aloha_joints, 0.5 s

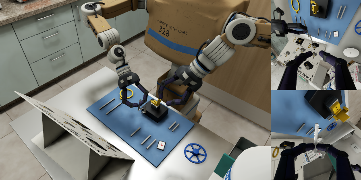R joints 89 15 -96 93 -36 -3 38, 434 77 132, 17 71 -68, -66 60 45, 2, tips 0 -11 130, 0 8 131. L joints 127 50 -106 122 -57 9 91, 428 192 251, 38 -40 -83, -12 87 -48, 18, tips 0 17 146, 0 -17 146. Torso joints 518. Base. Camera 864 452 768, -53 -49 -69, -68 74 0
[2.209, 0.871, -1.852, 2.121, -0.994, 0.161, 1.589, 0.14, 0.000, 0.017, 0.146, 0.000, -0.017, 0.146, 1.548, 0.261, -1.676, 1.622, -0.636, -0.055, 0.655, 0.02, 0.000, -0.011, 0.130, 0.000, 0.008, 0.131, 0.518, 0.000, 0.000, 0.000]

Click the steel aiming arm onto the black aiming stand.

[2.194, 0.845, -1.844, 2.099, -0.979, 0.176, 1.558, 0.14, 0.000, 0.017, 0.146, 0.000, -0.017, 0.146, 1.288, 0.288, -1.502, 1.688, -0.397, -0.129, 0.882, 0.00, 0.000, -0.004, 0.126, 0.000, -0.003, 0.124, 0.518, 0.000, 0.000, 0.000]
